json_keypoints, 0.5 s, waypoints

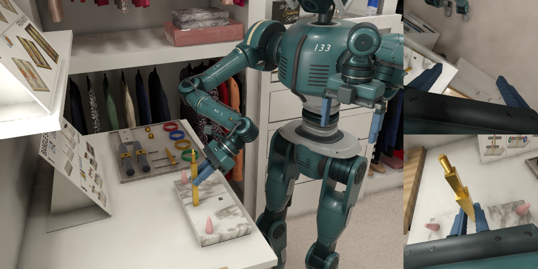R 512 -66 121, 72 -28 -64, -37 -93 0, 15. L 308 267 335, 0 0 -100, 0 100 0, 110. Base. Camera 1034 617 710, -56 -69 -46, -77 64 -4
{"right": {"points": [426.0, -32.7, 197.6, 518.5, -49.8, 121.0, 505.5, -82.7, 120.8]}, "left": {"points": [308.0, 266.7, 455.4, 308.0, 331.7, 335.4, 308.2, 201.7, 335.5]}, "base": [0.0, 0.0, 0.000]}

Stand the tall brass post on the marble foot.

{"right": {"points": [426.0, -32.6, 186.1, 515.7, -57.0, 109.5, 508.3, -75.6, 109.5]}, "left": {"points": [308.1, 266.7, 455.4, 308.0, 331.7, 335.4, 308.2, 201.7, 335.5]}}
